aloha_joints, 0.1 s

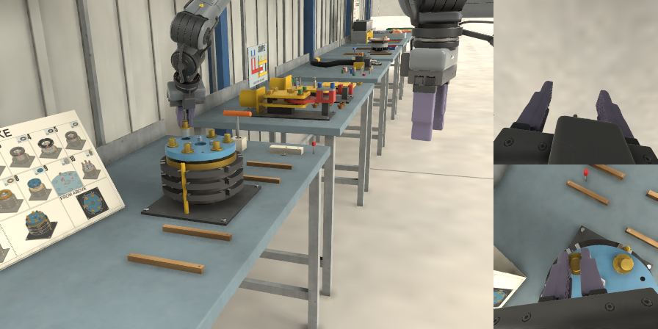R joints 97 49 -139 69 -74 1 53, 437 -598 223, -26 -43 -87, -85 53 0, 17. L joints 103 13 -119 68 -70 21 60, 600 129 332, 0 0 -100, -100 -9 0, 64. Torso joints 609. Base. Camera 1340 369 523, -73 -60 -32, -63 78 -3
[1.791, 0.227, -2.074, 1.180, -1.226, 0.367, 1.051, 0.68, 1.687, 0.848, -2.427, 1.208, -1.292, 0.016, 0.929, 0.18, 0.609, 0.000, 0.000, 0.000]

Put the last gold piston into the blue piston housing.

[1.791, 0.228, -2.074, 1.180, -1.226, 0.367, 1.051, 0.68, 1.677, 0.844, -2.426, 1.197, -1.286, 0.019, 0.927, 0.14, 0.609, 0.000, 0.000, 0.000]
